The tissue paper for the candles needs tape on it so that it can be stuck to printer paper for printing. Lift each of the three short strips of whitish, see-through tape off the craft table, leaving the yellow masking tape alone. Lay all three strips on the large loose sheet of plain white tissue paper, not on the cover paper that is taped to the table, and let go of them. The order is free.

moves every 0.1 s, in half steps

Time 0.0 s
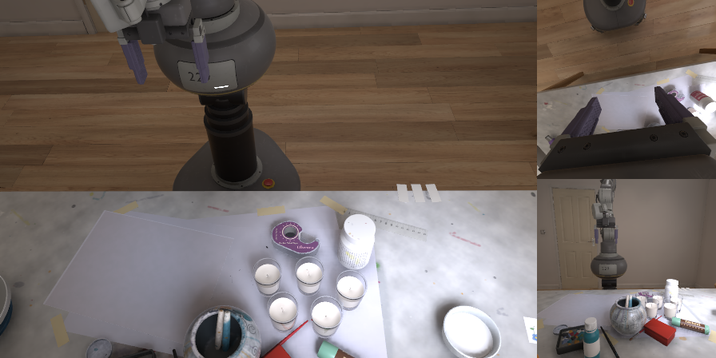C550 R457597385500600500600500497094e460492456

R500500500500500500497
R512506500498496503500
R528518500493490508491
R555534501488482514500
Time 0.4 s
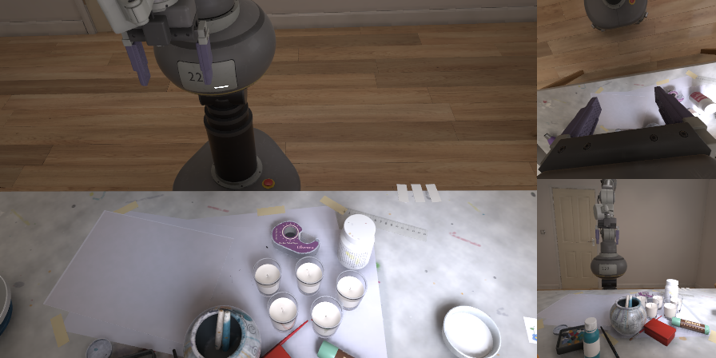C550 R459598385498600498600502499090e461492456

R576548500482474520485
R592558500479468525500
R600562498475464527494
R602562499475462527500
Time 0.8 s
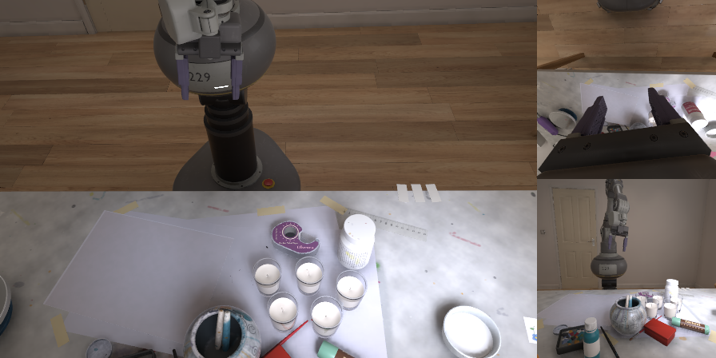C550 R473607384486598486598516515073e468493455

R602560499474462529495
R601558501475462527500
R600558498474462529495
R598556499473462526500
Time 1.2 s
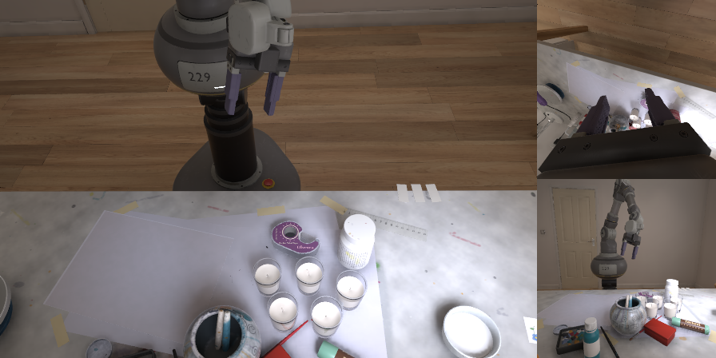C550 R489617384475592469589534531063e483497454

R596554498474462529494
R596552498474462529500
R596552498474462529495
R597552496472462528500
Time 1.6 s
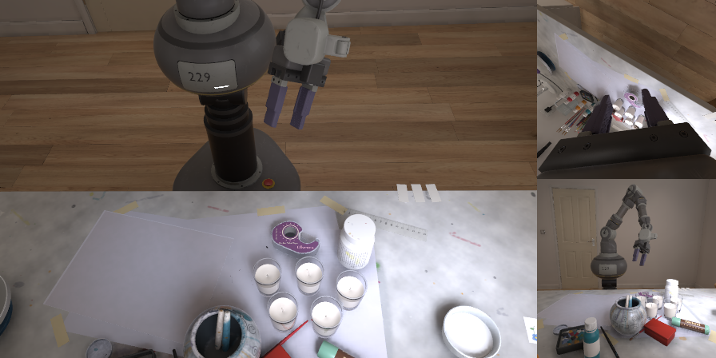C550 R504625384470582452575552542052e506507459

R597552496472462528495
R598552499474462529500
R599550497474462529495
R600552498474462529500
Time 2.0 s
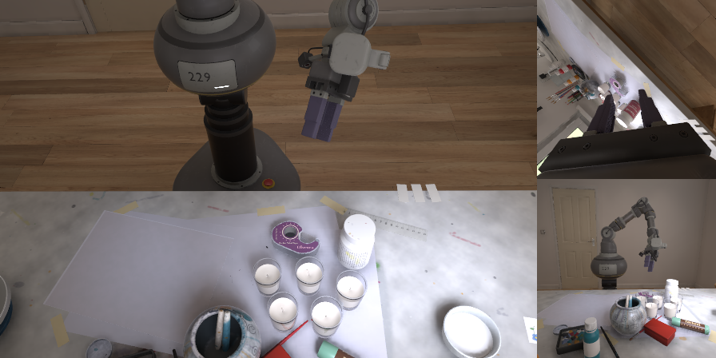C550 R519634383470570435556568547042e527523471

R600552498472462528494
R602554499472462528500
R605554498472462528494
R607556499474462529500
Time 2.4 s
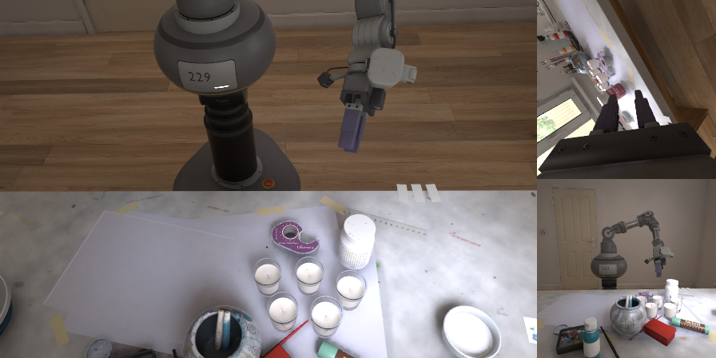C550 R535642383475555421535582546030e541544484

R609556498474462529494
R610558501475464527500
R610558501476464525500
R598552501480468523500
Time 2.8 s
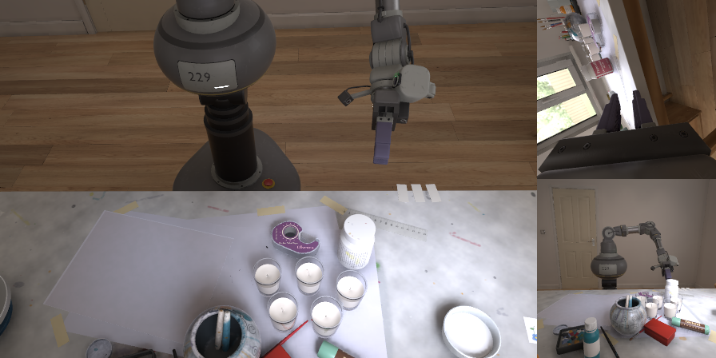C550 R553651383484541410514591539024e547563491

R576542500483474518500
R550528501489484512500
R528516500494492506497
R512508500498496503497
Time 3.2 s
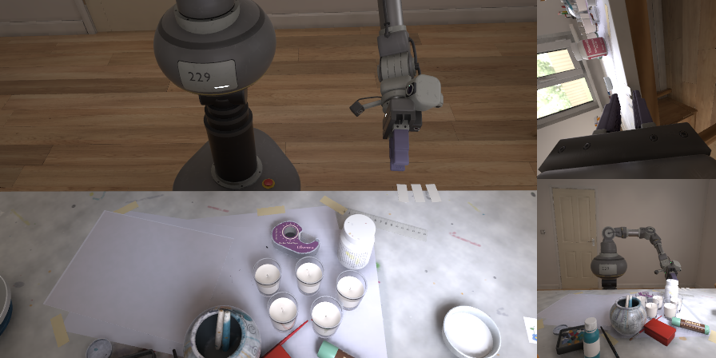C550 R561655383490534407504594534024e548574493

R504504498499498502497
R501500498500500500497
R500498500500500500497
hold
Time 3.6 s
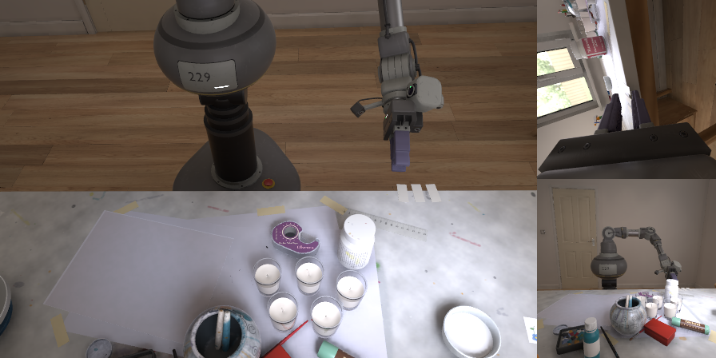C550 R561656383490534407503594534021e548574493

hold
hold
R500500500
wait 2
R498504487500500500497
R499510474500500500496
R499516462
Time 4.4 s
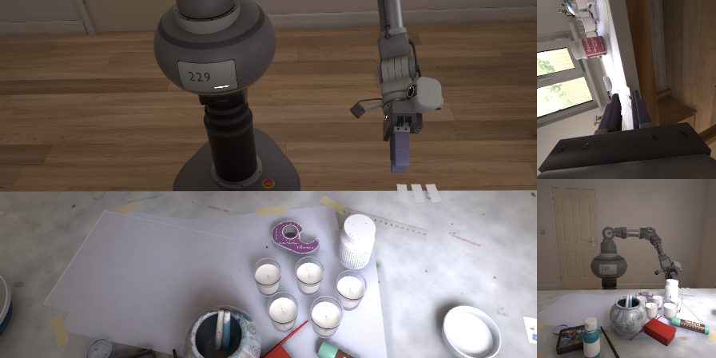C550 R561656382490534407503594534021e548575492

R499518458
R500516461500498500497
R500514468
R501508478
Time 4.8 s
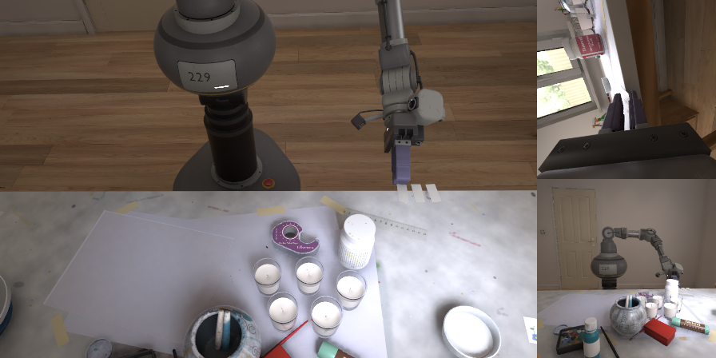C550 R561659375490534407503594534014e547579487

hold
hold
R498500499500500500497
R500500500500500500496
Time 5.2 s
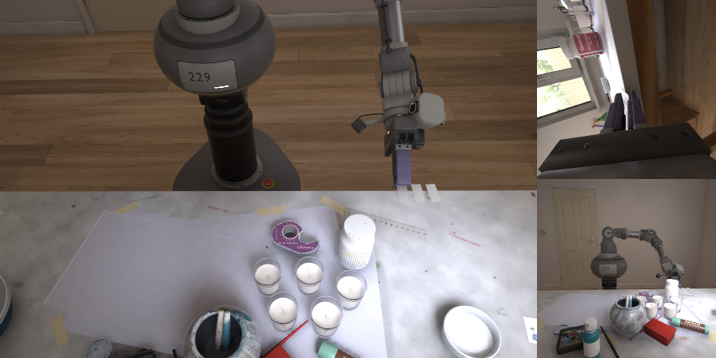C550 R561660374491534407503594534011e547579485

hold
R500498500500500500497
hold
R498498499500500500497
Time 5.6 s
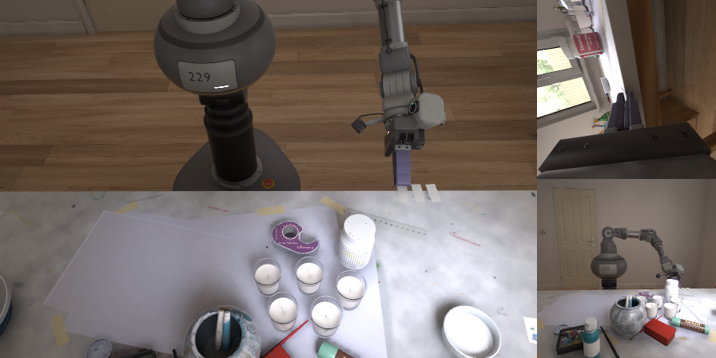C550 R561660374491534407503594534004e547579485

R500498500501500498500
R500490500505500499500
R500480500511500497500
R500468500518500497500
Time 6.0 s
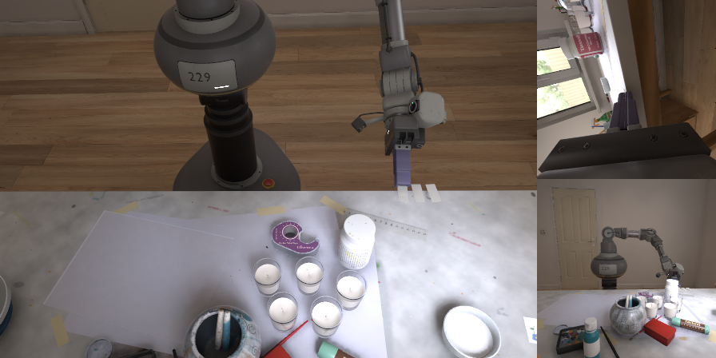C550 R561658374491536407503593536000e547577485

R499462502524500498500
R499460502529500498500
R499460502531500499500
R500464500527500497500
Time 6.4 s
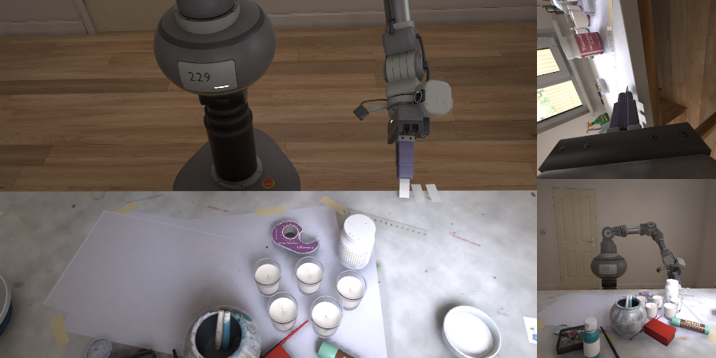C550 R561653374492549413504587548000e546564481

R500472500523500497500
R500482500
hold
R500496500
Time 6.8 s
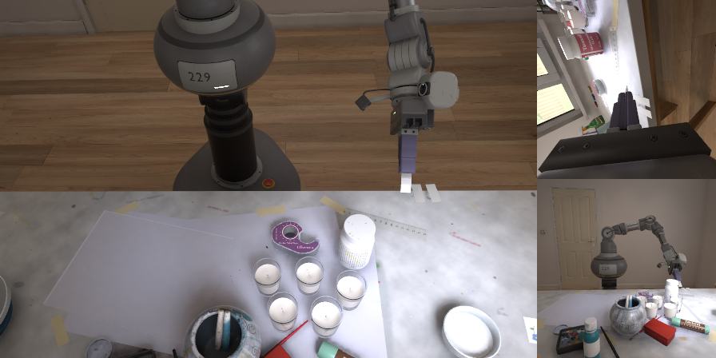C550 R561649374492557418505582557000e543554476

hold
hold
R478492494504502500500
R453482489510504499500
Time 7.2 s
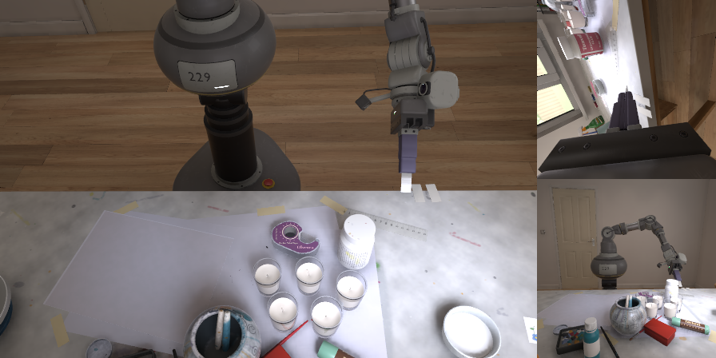C550 R561649374492557418505582557000e543554475

R418470478515506497500
R392462470521508496500
R374460467524510495500
R363462465525512496500
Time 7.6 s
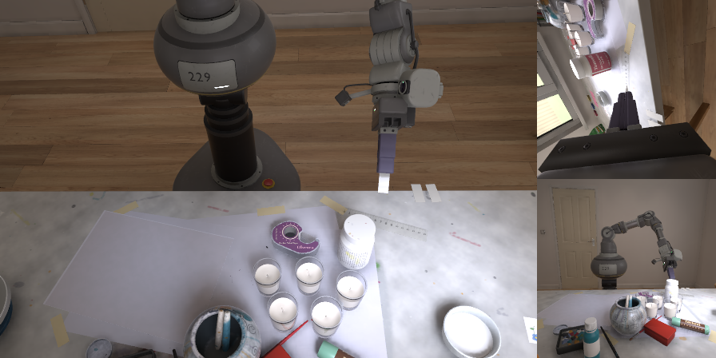C550 R547644370491565425509576564000e539545471

R360464463524512495500
R357468464523510497500
R355472463520508498500
R355476463518508497500
